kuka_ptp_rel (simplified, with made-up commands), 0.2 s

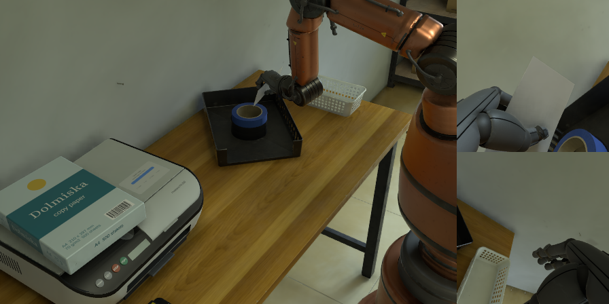R joints -39 60 -25 81 -35 20 55, 609 52 293, 0 0 -100, 100 0 0, 81, tips 13 -10 103, 18 89 104, 3 90 105, -11 90 102. L joints 21 59 -8 111 -17 -66 -11, 563 289 159, 56 4 -83, -82 -7 -56, 0, tips 13 -36 104, 17 -49 105, 3 -43 106, -10 -41 102. Torso joints 215. Camera -659 1043 962, 73 -37 -58, -47 -88 -3

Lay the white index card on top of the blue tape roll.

L: PTP_REL {A1 2.79, A2 3.79, A3 -0.52, A4 -8.15, A5 -4.02, A6 1.20, A7 3.06}
